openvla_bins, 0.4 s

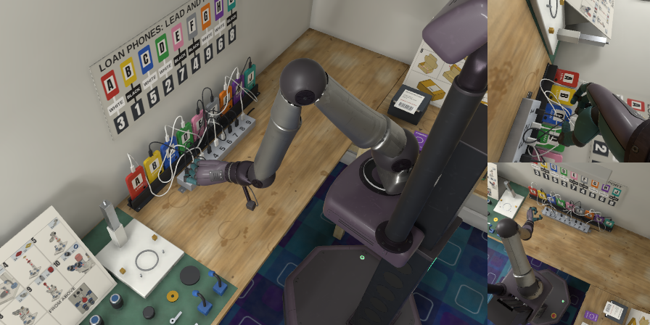R -139 22 1343, -43 -26 86, -89 26 -36, 24, tips 16 20 107, 16 75 108, 6 43 74, -10 41 65, -21 39 59. Base. Camera 1168, 0 -65 -76

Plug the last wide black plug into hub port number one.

173 97 145 149 146 148 85 128 125 129 128 128 128 128 128 128 128 128 128 128 128 128 128 128 128
